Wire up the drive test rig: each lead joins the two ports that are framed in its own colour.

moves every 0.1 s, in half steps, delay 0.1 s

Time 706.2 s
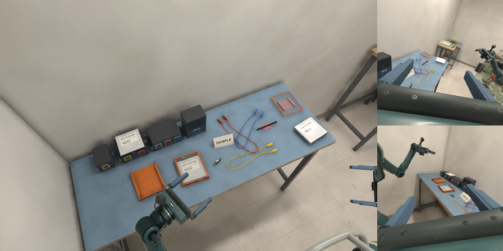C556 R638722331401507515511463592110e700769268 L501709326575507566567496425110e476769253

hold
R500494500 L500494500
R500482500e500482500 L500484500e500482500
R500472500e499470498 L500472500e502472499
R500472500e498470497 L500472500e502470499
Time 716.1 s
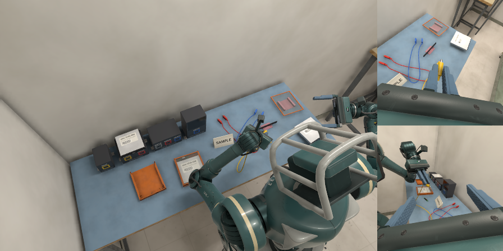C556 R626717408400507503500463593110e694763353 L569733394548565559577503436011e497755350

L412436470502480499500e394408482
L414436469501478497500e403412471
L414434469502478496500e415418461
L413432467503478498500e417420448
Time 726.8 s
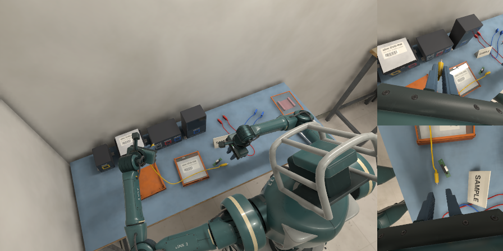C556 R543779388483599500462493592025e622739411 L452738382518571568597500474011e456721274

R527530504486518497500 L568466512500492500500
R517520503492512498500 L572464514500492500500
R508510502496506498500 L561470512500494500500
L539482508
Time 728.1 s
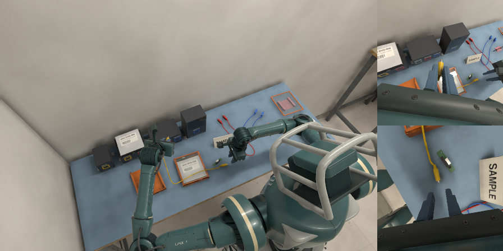C556 R541789387493600498470500596025e617743408 L467730384514571569598500480011e456724279

R478536493504500488500
R487532495
R494530499502500499500
R498528501502500499500
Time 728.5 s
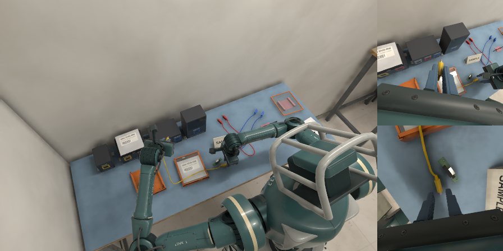C556 R538796385499600500470500596025e611744406 L467730385514571569598500480011e456724279

R500518500
hold
hold
R500500500500500500475
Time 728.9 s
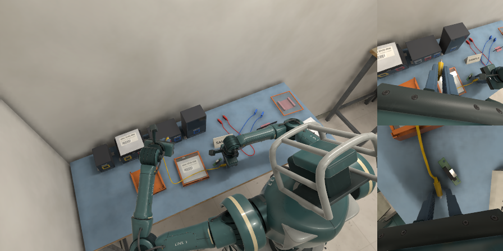C556 R538798385499600500470500596025e611745405 L467730385514571569598500480011e456724279

hold
hold
hold
hold
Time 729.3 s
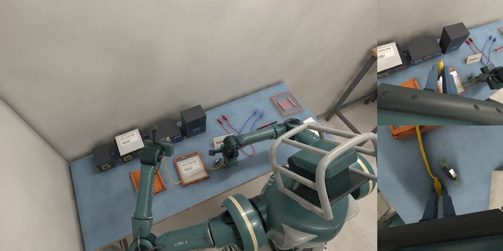C556 R538798385499600500470500596011e611745405 L467730385514571569598500480011e456724279

hold
R500476500500498500500
R498450501501494502500
R495430503506488506500
R493428504509484510500 L497502499500498500500
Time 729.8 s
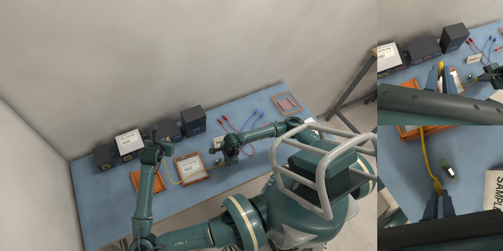C556 R538790386497600502466498594011e611741407 L467730385514571569598500480011e456724279

R491430508510478515500 L480510499500494500500
R488434511511472517500 L459522496500488500500
R485436510514470517500 L433536494500482500500
R481436511515470519500 L416548494500478500500
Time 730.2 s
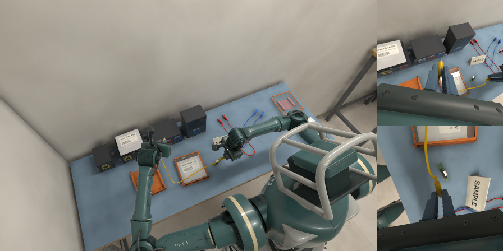C556 R535775388485599509451485586011e612734410 L459735384509571570599500487011e456721275

R477436516515472519500e508476509 L406552493500476500500
R473436521513472520500 L403554493500474500500
R470440523512470518500 L405554492501474502500
R466446525514470517500 L405556492501472502500
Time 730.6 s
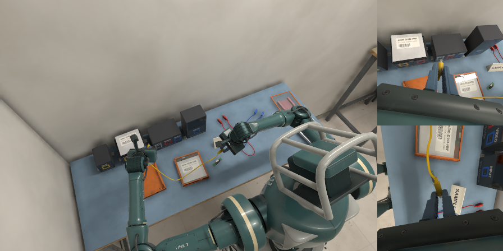C556 R530762391469594513437469572011e614728412 L440746383497570571600500505011e457718271

R466454525514472517500 L410560491498470501500
R466458525513472520500 L415566495498470501500
R465460526513470520500 L426574497500474500500
R463460527515470519500 L438582498500476500500
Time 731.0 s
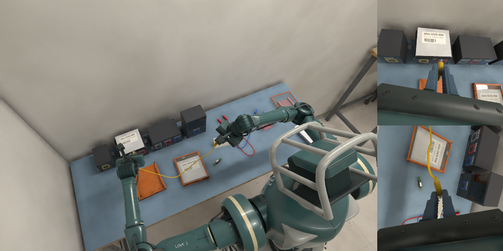C556 R523753397454588514429454553011e616725413 L422759381483571569597500525011e457723273

R459458528515472519500 L455586501500478500500
R458458531513472520500 L469588504500480500500
R458460531512472518500 L482580505501486502500
R458460531512470518500 L490572507499492503500
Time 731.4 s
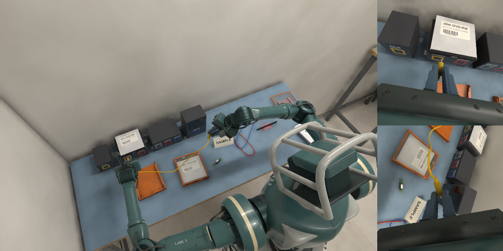C556 R514745403440579512427440533011e616723413 L414777382473570566593500538011e458732277

R457458529515470519500 L496560505500494500500
R456458532515470519500 L498550504
R457458529513472520500 L498528504500498500500
R459462528512474518500
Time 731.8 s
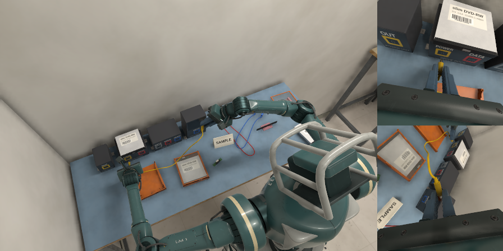C556 R505736409429570505431429512011e615722413 L414787383472571565592500540011e459738279

R468470521512480514500 L500498500
R480478516508486509500
R490488507503492505500
hold
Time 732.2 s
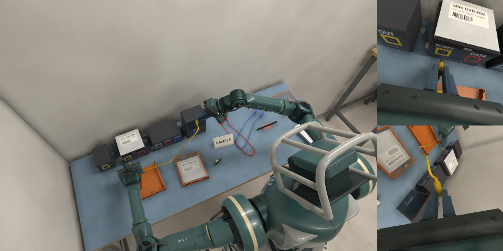C556 R500731413423564501436423500011e612722412 L414787383471571565591500540011e459738279

hold
hold
hold
L493498512
L490498521
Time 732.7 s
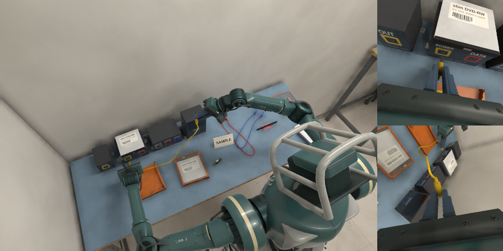C556 R500731413423564500436423500011e612722412 L413787383471570565592500540011e459738280

L491500523
L492500517
R500500500 L495500513
L495500511
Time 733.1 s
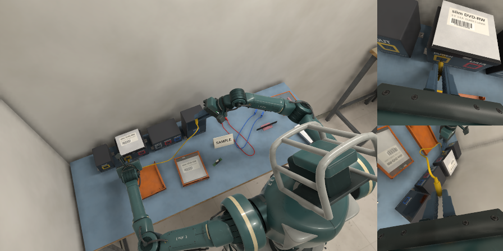C556 R500731413423564501436423500011e612722412 L412787387472571565592500540011e459741284

hold
hold
L497500507
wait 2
L495500513
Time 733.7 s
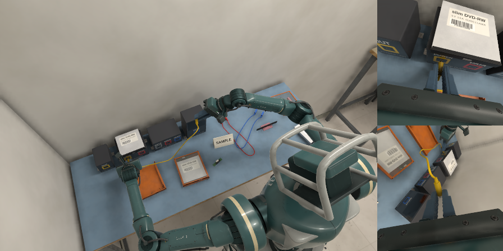C556 R500731412423564501436423500011e612722412 L412787387472571564592500540011e459741285

L492500520
L490500524
L487498528
L487496531
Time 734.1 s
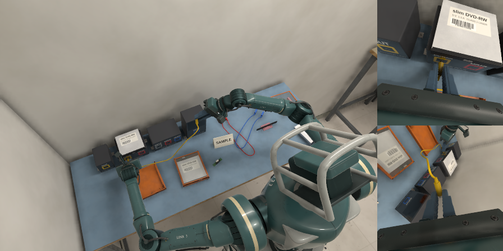C556 R500731412423564501436423500011e612722412 L411787388473573562592500540011e459742287

L487496531
hold
hold
L492496517
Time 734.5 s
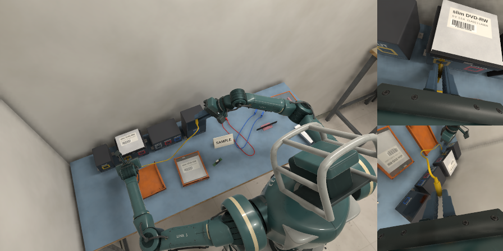C556 R500731412423564501436423500011e612722412 L411787389473573562592500540011e459743288

L496496512
L499496506
L501496502
L501496502
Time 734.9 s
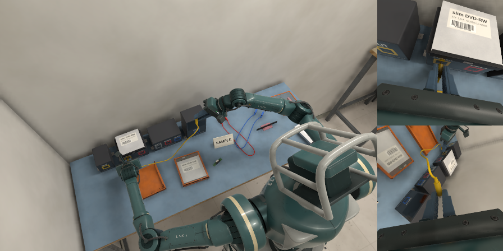C556 R500731413423564501436423500011e613722412 L411787389472572564592500540011e459742286

hold
hold
L506496491
L512496478
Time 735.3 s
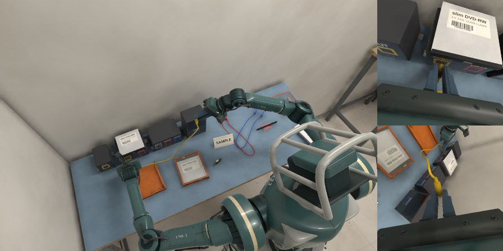C556 R500731413423564501436423500011e613722412 L411787389471570565591500540011e459742285

L514500467
L515500466
L507502481
hold
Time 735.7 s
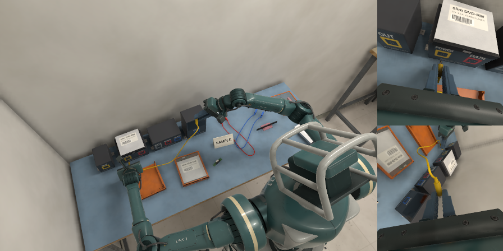C556 R500731413423564500436423500011e612722412 L413787383471570565592500540011e459738279

hold
hold
L500500500
hold
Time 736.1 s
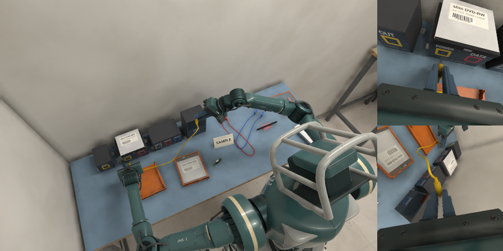C556 R500731413423564500436423500011e612722412 L413787383471571565592500540011e459738279

hold
hold
hold
hold
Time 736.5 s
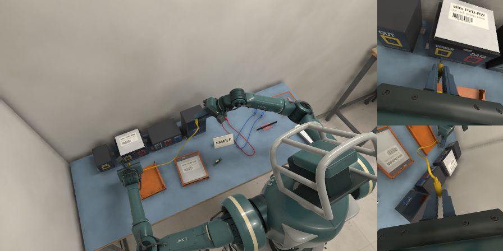C556 R500731413423564500436423500011e612722412 L413787383471571565592500540011e459738279

hold
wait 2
L496500512
L493498522
L491500523
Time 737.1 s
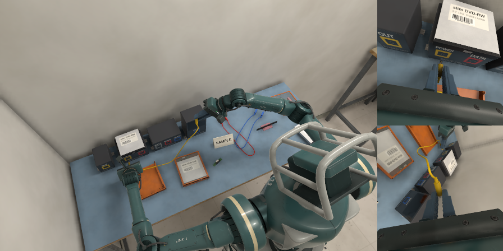C556 R500731413423564501436423500011e612722412 L413787385472571565592500540011e459740282

L492500517
L495500513
L493498512
L495498513
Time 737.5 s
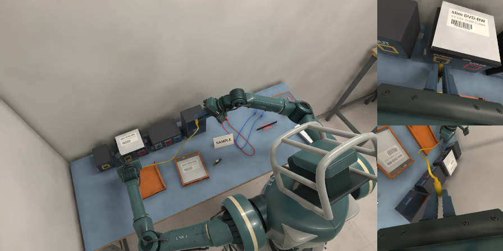C556 R500731413423564501436423500011e612722412 L411787388472571565592500540011e459742285

L495498513
L493498514
L492498517
hold
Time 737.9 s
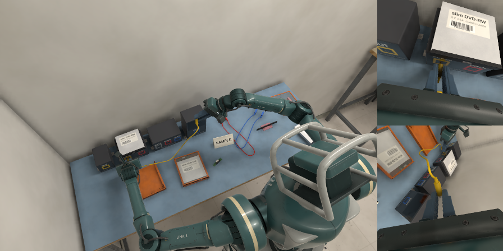C556 R500731412423564501436423500011e612722412 L411787389472572564592500540011e459743287

hold
hold
L496498508
L499498503504500502510
L501498502504500502507
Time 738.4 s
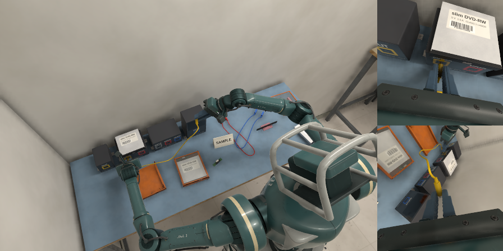C556 R500731413423564501436423500011e613722412 L411787389472572564592500540011e459742287

hold
hold
L501500497
L504506485
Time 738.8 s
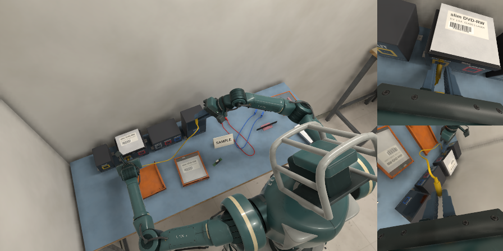C556 R500731413423564501436423500011e613722412 L411787389471571565592500540018e459742286

L509510474
L512514468
L511512471
L508508480
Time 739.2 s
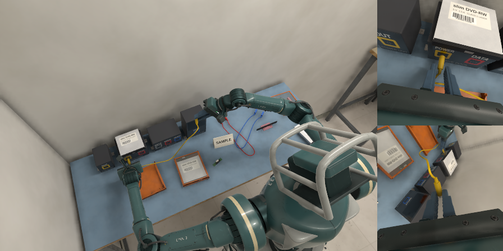C556 R500731413423564500436423500011e612722412 L413789383471570565592500540018e459739280

hold
hold
hold
L500502500500498500482
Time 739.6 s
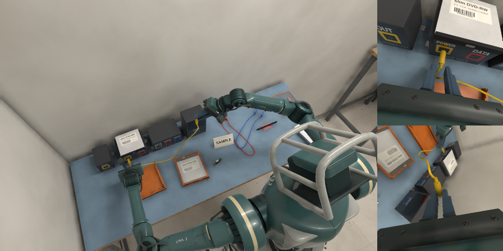C556 R500731413423564500436423500011e612722412 L414789382471571565592500540018e459739279

hold
hold
hold
hold
